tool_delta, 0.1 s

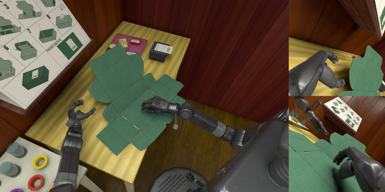R 39 827 503, -65 73 21, -70 -68 22, 14, tips 15 33 124, 23 62 125, 6 62 125, -10 40 66, -21 39 60. L -256 743 462, 50 28 82, 86 -6 -51, 65, tips 15 -7 124, 24 -87 126, 7 -87 125, -10 -40 66, -21 -39 60. Base. Camera 852, 3 81 58, 100 -4 0

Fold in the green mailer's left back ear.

R500493505502500500524t497476502i500500500m500500500r500500499l500500500 L496501501502496502501t500500500i500499499r500500499l500500500 B500500500
